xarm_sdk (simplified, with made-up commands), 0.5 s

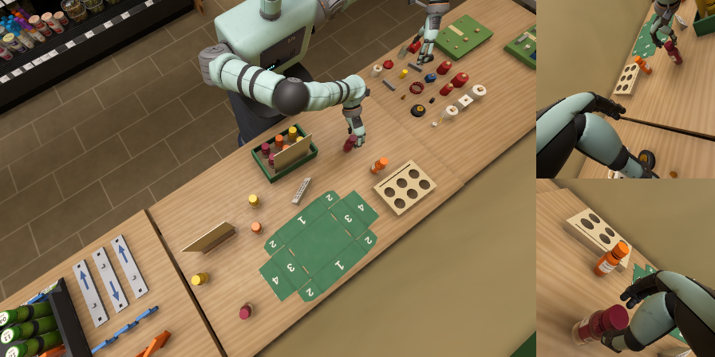R 467 80 108, 1 1 -100, 97 -26 0, 45, tips 13 11 104, 18 70 106, 3 68 106. L 373 421 242, 1 0 -100, -82 57 -1, 81, tips 13 10 103, 18 -89 104, 3 -90 105. Base. Camera 670 -405 956, -30 14 -95, 58 81 -6
right.set_servo_cartesian([467.1, 79.9, 108.5, 179.8, -0.4, 75.2])
right.set_gripper_position(476)
right.move_thumb(13.1, 11.2, 104.4)
right.move_index(18.0, 70.1, 105.8)
right.move_middle(3.4, 67.7, 105.6)
left.set_servo_cartesian([373.0, 421.0, 242.0, -179.7, 0.1, -125.0])
left.set_gripper_position(850)
left.move_thumb(12.7, 10.4, 103.3)
left.move_index(17.8, -89.0, 104.3)
left.move_middle(3.4, -89.5, 105.2)
base.move(0.0, 0.0, 0.0)

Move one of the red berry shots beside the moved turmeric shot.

right.set_servo_cartesian([467.3, 79.8, 100.2, 179.7, -0.5, 75.2])
right.set_gripper_position(304)
right.move_thumb(12.7, 18.2, 104.4)
right.move_index(18.0, 60.1, 105.8)
right.move_middle(3.5, 56.5, 105.6)
left.set_servo_cartesian([372.6, 420.9, 242.2, -179.7, 0.1, -125.0])
base.move(0.0, 0.1, 0.0)
